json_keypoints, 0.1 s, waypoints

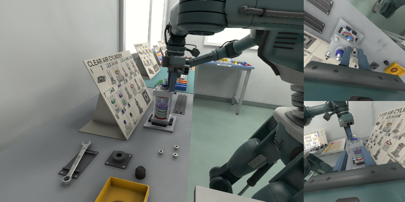R 424 -256 967, 12 99 -1, 99 -12 0, 40. L 420 -36 953, 1 1 -100, -34 94 0, 21. Base. Camera 376 608 1143, 16 -92 -37, -98 -20 7
{"right": {"points": [409.6, -375.1, 967.4, 394.1, -252.3, 966.8, 454.0, -259.6, 966.6]}, "left": {"points": [418.5, -37.1, 1072.9, 412.9, -16.6, 953.0, 426.8, -55.3, 952.8]}, "base": [0.0, 0.0, 0.000]}

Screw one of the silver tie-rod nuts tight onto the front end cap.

{"right": {"points": [409.5, -375.0, 968.3, 394.0, -252.3, 967.6, 454.0, -259.5, 967.4]}, "left": {"points": [418.3, -36.4, 1073.0, 407.7, -19.4, 953.0, 431.8, -52.7, 953.2]}, "base": [0.0, 0.1, 0.000]}
